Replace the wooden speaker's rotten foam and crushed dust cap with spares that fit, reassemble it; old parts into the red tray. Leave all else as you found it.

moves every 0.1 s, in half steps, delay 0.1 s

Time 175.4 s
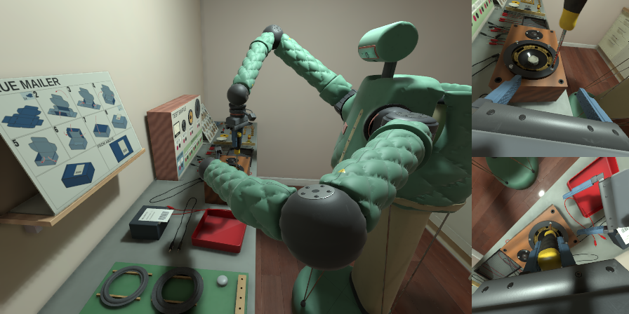C523 R502585484499600501435500424029e552468584 L495614468530553579594500465110e533551315

R501510502500536500500
R502512503500508500500
hold
R502502503500468500500
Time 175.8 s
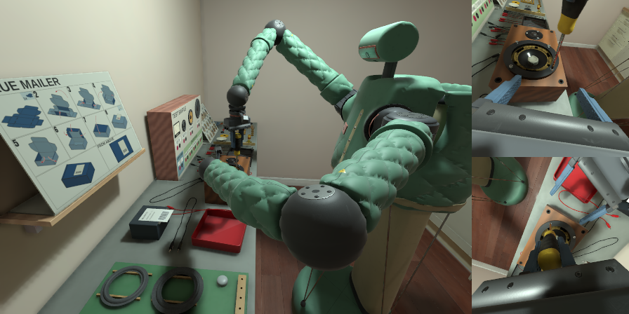C523 R502586484500600500417500444029e553464579 L495614468530553579594500465110e533551315

R504502502500420500500e473548525
R504502502500392500500
R504502502500384500500
R502502503500382500500e468568535
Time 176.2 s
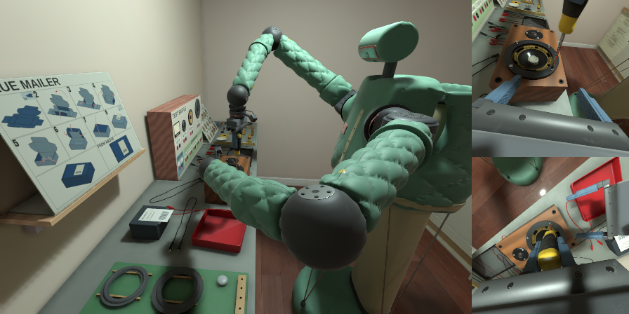C523 R502586484500600501473501404029e549473586 L495614468530553579594500465110e533551315

R502502503500380500500
R502502503500384500500e474562527
R502502503500388500500
R502502503500390500500e477558520
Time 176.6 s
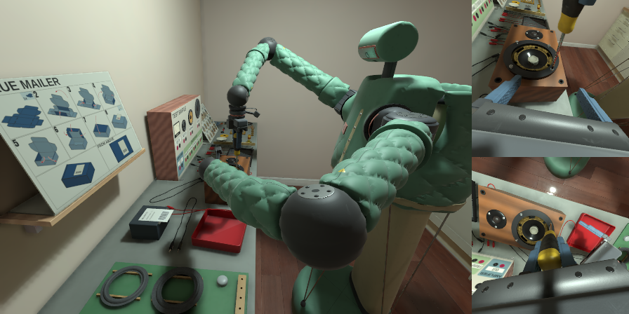C523 R502586484499600500557500418029e546485594 L495614468530553579594500465110e533551315

R502502503500390500500
R502502503500388500500e480552514
R502502503501386502500
R501502502501390502500e480548509
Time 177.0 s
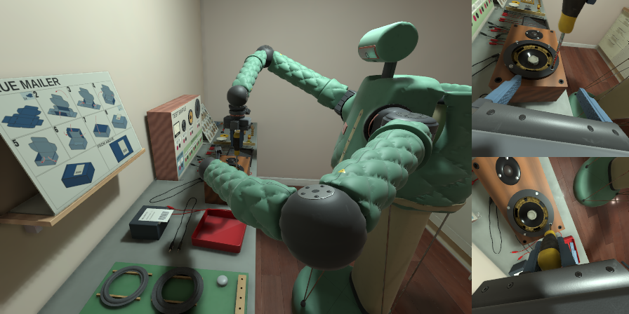C523 R501586484500600500597500477029e544491597 L495614468530553579594500465110e533552315

R501502502500388500500
R501502502500388500500e483544507
R502502503500390500500
R501502502500386500500e485544506
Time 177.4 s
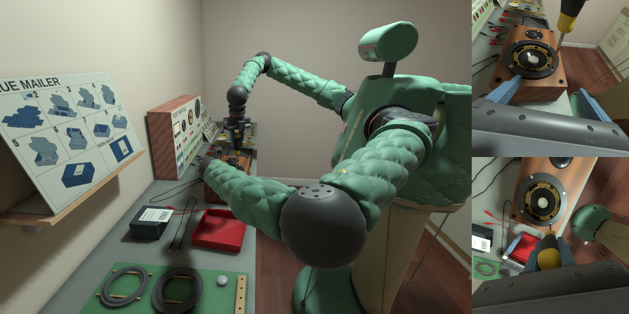C523 R501586484500600500582500557029e542499600 L495614468530553579594500465110e533551315

R501502502500388500500
R503502501498388501500e486540504
R504502502498388501500
R504502502498388501500
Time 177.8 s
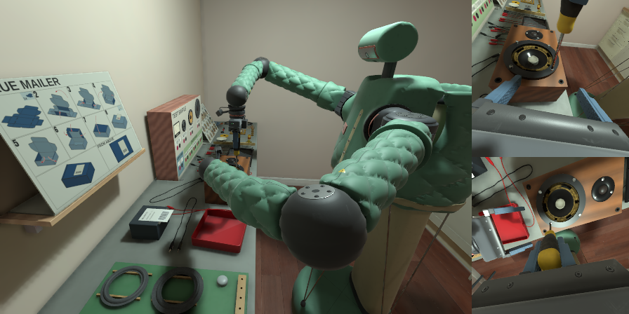C523 R501586484500600500502500600029e540508602 L495614468530553579594500465110e533551315

R503502501500386500500e488540503
R501502502500392500500
R503502501500426500500
R504502502498468501500
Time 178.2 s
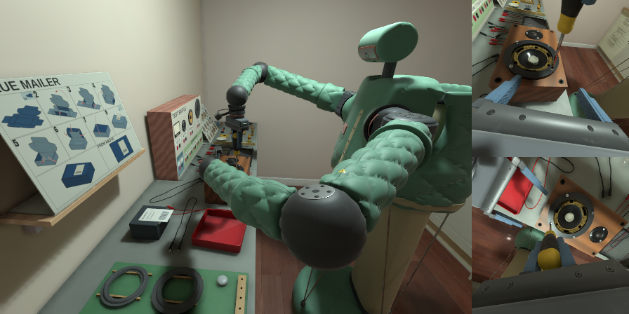C523 R501586484501600500435500576029e539514603 L495614468530553579594500465110e533552315

Re495506496
hold
hold
R503494501500500500500
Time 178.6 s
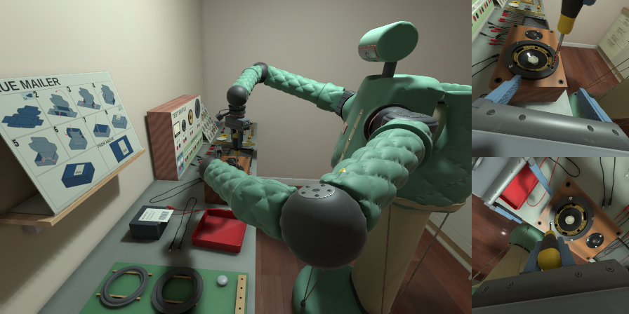C523 R502586484500600500433500574029e539513603 L495614468530553579594500465110e533551315

R501486502500508500500
R503486501500546500500
R504492502500588500500e500484493 L504496502
R504496502498606501500e502478492
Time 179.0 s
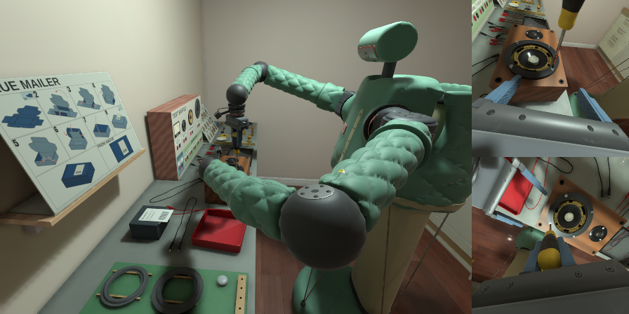C523 R501585484501600500462500592029e539510603 L495614468530553579594500465110e533551315

R504496502498610501500
R504496502500608500500e500480488
R502498503500610500500
R501496502500610500500e501476486
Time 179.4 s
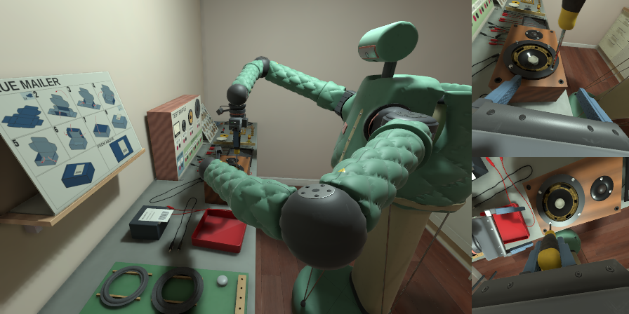C523 R501585484500600499543501590029e541504602 L495614468530553579594500465110e533551315

R502496503500610500500
R503494501501610502500e502472485
R504498502500608500500
R504496502498610501500e503470482
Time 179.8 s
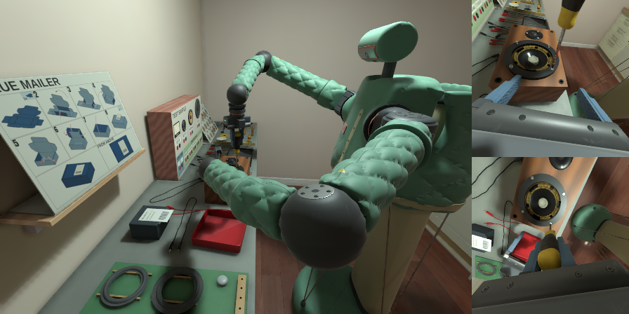C523 R501585484500600500596500528029e543496599 L495614468530553579594500465110e533552315

R504496502498610501500
R503496501500608500500e502468476
R501498502500612500500
R503496501501612502500
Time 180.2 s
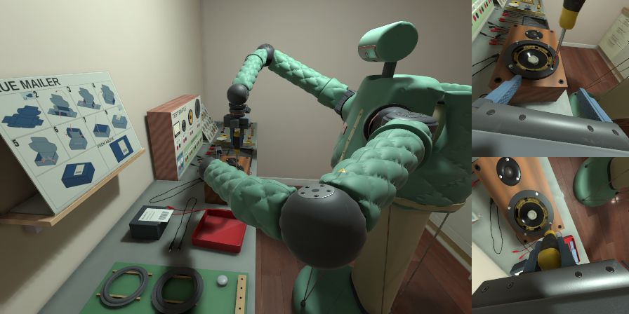C523 R501585484500600500585500447029e546487596 L495614468530553579594500465110e533551315

R504496502501610502500e503464470
R504496502500608500500
R504496502500614500500e507460465
R503496501500616500500
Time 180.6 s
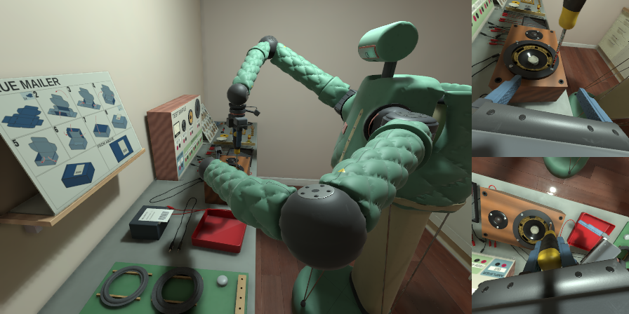C523 R502585484500600500516500401029e549477590 L495614468530553579594500465110e533551315

R503496501500614500500e508456458
R503496501500618500500
R503496501501614502500
R504500502501602502500
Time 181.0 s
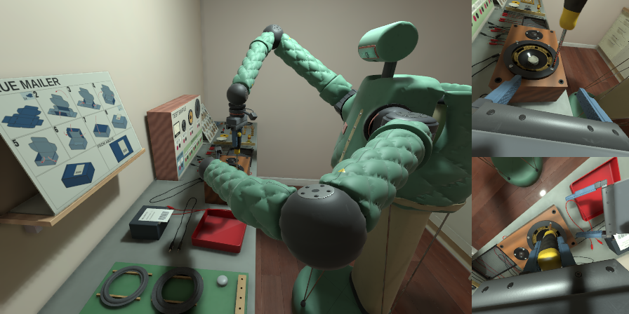C523 R502585484500600500442501418029e552468583 L495614468530553579594500465110e533551315

R504508502500556500500
R502512503
hold
R502502503500484500500
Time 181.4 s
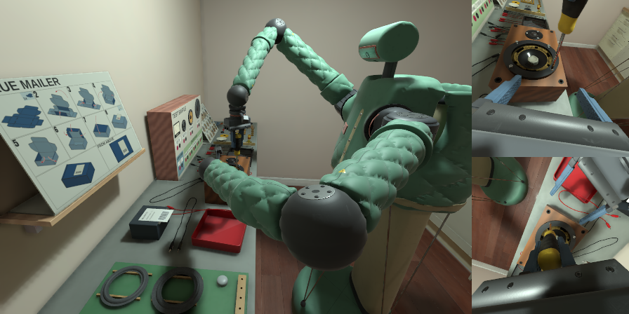C523 R502586484500600500417500444029e554463578 L495614468530553579594500465110e533551315

R504502502500442500500e476536514
R504502502501400502500
R504502502500386500500
R502502503500384500500
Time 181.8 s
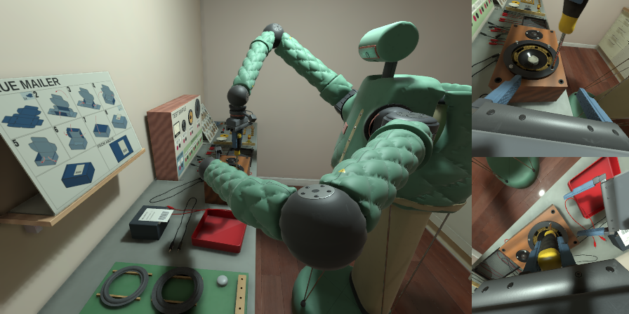C523 R502586484499600501466500406029e550471585 L495614467530553579594500465110e533551315

R502502503500384500500e468568533
R502502503500384500500
R502502503500382500500e474564527
R502502503500386500500
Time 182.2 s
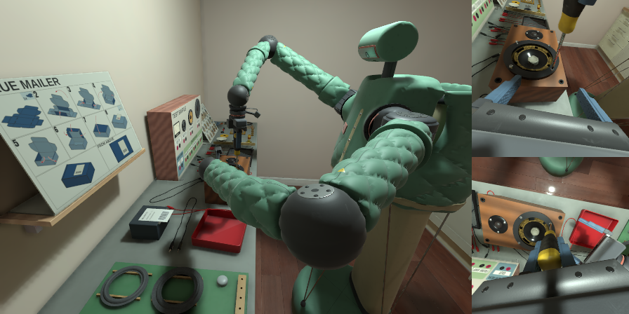C523 R502586484499600500549500413029e547482593 L495614468530553579594500465110e533551315

R501502502502386499500e476556519
R501502502500388500500
R502502503500388500500e480552514
R502502503500386500500
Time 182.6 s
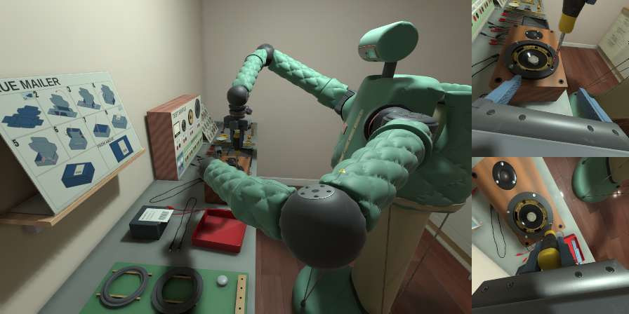C523 R502586484499600500595500468029e544490596 L495614468530553579594500465110e533551315

R502502503500386500500e481550511
R501502502500390500500
R501502502500388500500e482546506
R501502502500388500500
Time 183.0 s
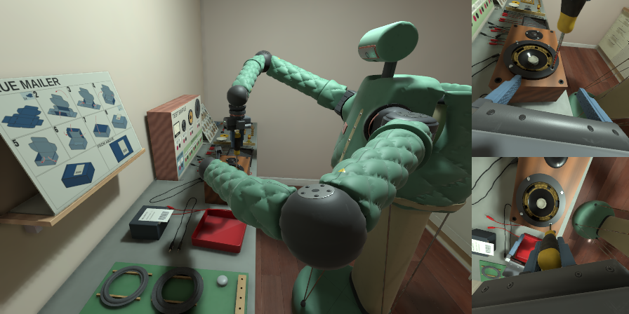C523 R501586484500600500587500550029e542498600 L495614468530553579594500465110e533551315

R501502502500388500500e484544505
R501502502500386500500
R504502502498390501500e487542505
R504502502498388501500
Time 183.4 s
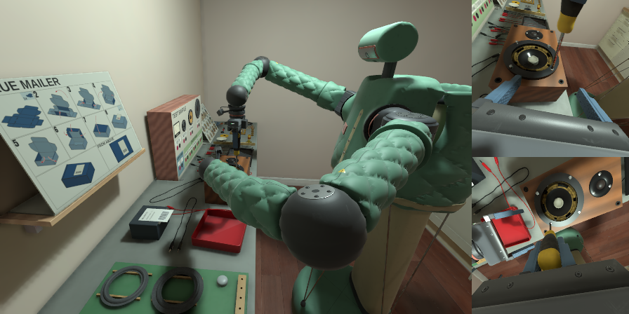C523 R501586484500600500510500599029e540507602 L495614468530553579594500465110e533551315

R504502502500388500500e488538503
R501502502500388500500
R501498502500410500500e489532502
R503490501500454500500
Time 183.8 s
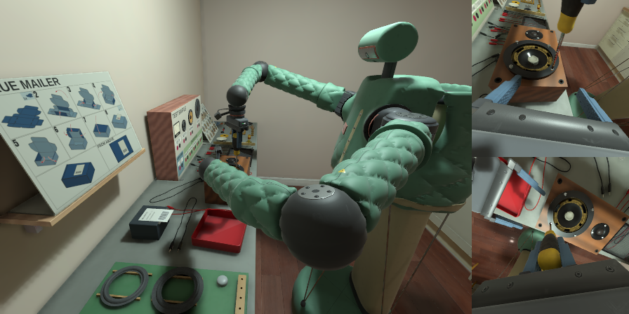C523 R501586484501600500437500578029e539512603 L495614468530553579594500465110e533552315

R504486502500508500500
R504488502499562503500e501486495
R503494501499598503500e502478492
R503496501500610500500
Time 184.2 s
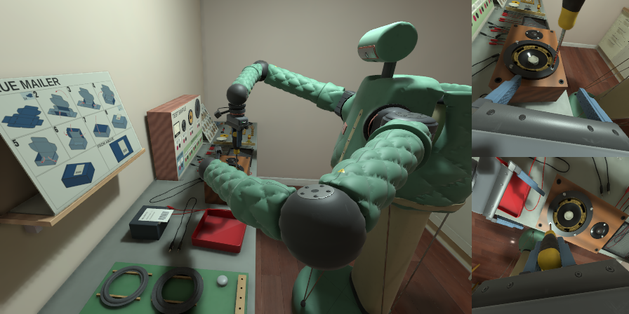C523 R501585484500600500469500595029e540509603 L495614468530553579594500465110e533551315

R501496502499612498500e501480490
R502496503500608500500
R502494503499610503500e503476489
R504498502498608501500
